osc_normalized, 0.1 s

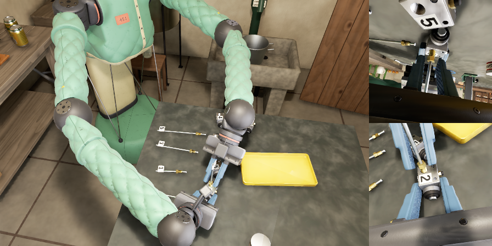R 989 -407 26, -21 81 -54, 97 24 0, 32. L 977 -377 60, 16 -72 -67, 97 22 0, 20. Camera 1232 -762 786, -47 50 -73, 72 69 0

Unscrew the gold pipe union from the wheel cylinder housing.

[0.000, 0.000, 0.000, 0.000, 0.000, 0.000, 0.98, 0.002, -0.001, 0.002, 0.002, 0.006, -0.115, 0.64]
